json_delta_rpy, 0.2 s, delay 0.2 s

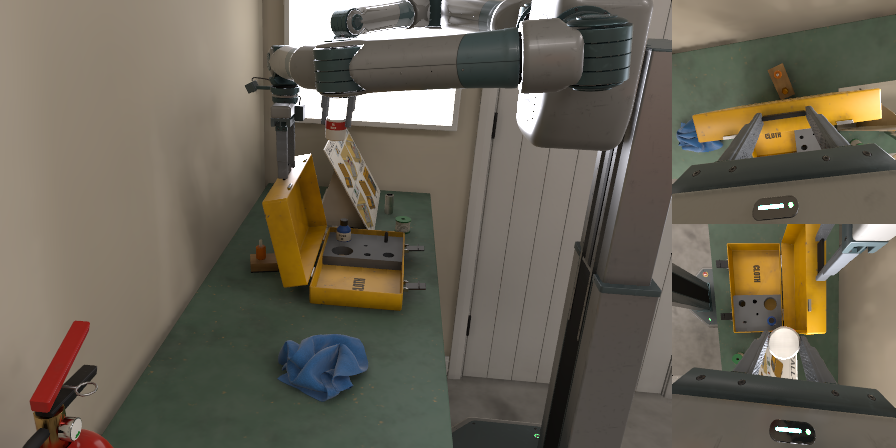R 561 -305 354, 6 25 -97, 98 -17 1, 55. L 661 -118 275, -1 0 -100, 0 -100 0, 80. Base. Camera 380 1325 738, 10 -92 -38, -99 -12 3

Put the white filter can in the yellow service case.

{"right": {"position": {"x": -8.4, "y": 23.1, "z": -35.8}, "rotation": {"roll": -0.4, "pitch": 0.1, "yaw": -12.2}, "grip": 0.38}, "left": {"grip": 0.55}}
